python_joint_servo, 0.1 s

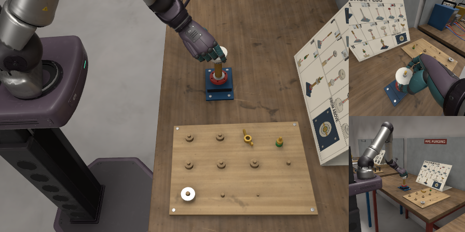R joints -17 42 21 113 86 -50 0, 527 180 994, 39 23 -89, 52 -86 0, 35, tips 15 11 124, 16 78 125, 7 45 63, -10 43 56, -22 42 51. Torso joints 802. Base. Camera 519 -558 1689, -13 59 -80, 99 5 -13
arm.servo_j([-0.304, 0.739, 0.368, 1.969, 1.495, -0.880, -0.003])
arm.gripper.move(0.035)
arm.move_thumb(0.015, 0.011, 0.124)
arm.move_index(0.016, 0.078, 0.125)
arm.move_middle(0.007, 0.045, 0.063)
arm.move_ring(-0.010, 0.043, 0.056)
arm.move_little(-0.022, 0.042, 0.051)
torso.move(0.802)
base.move(0.000, 0.000, 0.000)

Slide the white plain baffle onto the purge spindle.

arm.servo_j([-0.305, 0.753, 0.366, 1.957, 1.501, -0.882, -0.015])
arm.gripper.move(0.020)
arm.move_thumb(0.016, 0.029, 0.122)
arm.move_index(0.017, 0.059, 0.122)
arm.move_middle(0.007, 0.044, 0.063)
arm.move_ring(-0.011, 0.043, 0.056)
arm.move_little(-0.021, 0.041, 0.051)
